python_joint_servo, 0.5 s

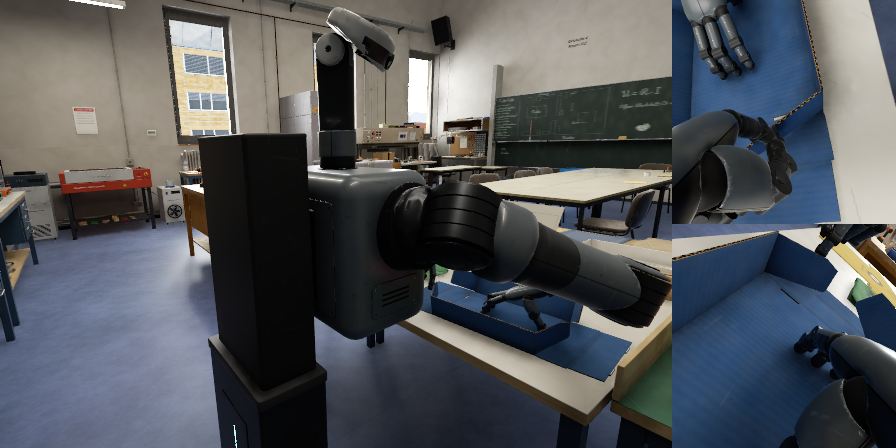R joints 55 39 -59 78 100 -62 -59, 591 -61 799, 0 2 -100, -8 100 2, 96, tips 17 -37 106, 32 130 106, 6 131 108, -20 130 104. L joints 48 71 -54 118 80 -76 -6, 494 218 887, -21 38 -90, -43 79 43, 0, tips 35 -77 94, 29 -110 121, 6 -40 65, -13 -37 59. Torso joints 629. Base. Camera -327 -502 1292, 58 79 -22, 80 -59 -2
right.servo_j([0.962, 0.688, -1.031, 1.354, 1.741, -1.086, -1.038])
right.gripper.move(0.096)
right.move_thumb(0.017, -0.037, 0.106)
right.move_index(0.032, 0.130, 0.106)
right.move_middle(0.006, 0.131, 0.108)
right.move_ring(-0.020, 0.130, 0.104)
left.servo_j([0.834, 1.235, -0.939, 2.064, 1.398, -1.321, -0.102])
left.gripper.move(0.000)
left.move_thumb(0.035, -0.077, 0.094)
left.move_index(0.029, -0.110, 0.121)
left.move_middle(0.006, -0.040, 0.065)
left.move_ring(-0.013, -0.037, 0.059)
torso.move(0.629)
base.move(0.000, 0.000, 0.000)

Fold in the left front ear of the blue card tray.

right.servo_j([0.962, 0.672, -1.039, 1.327, 1.740, -1.091, -1.047])
right.move_thumb(0.016, -0.033, 0.109)
right.move_index(0.032, 0.129, 0.106)
right.move_middle(0.006, 0.121, 0.113)
right.move_ring(-0.021, 0.131, 0.104)
left.servo_j([0.929, 1.065, -0.994, 1.992, 1.341, -1.373, -0.005])
left.move_index(0.029, -0.111, 0.120)
torso.move(0.628)
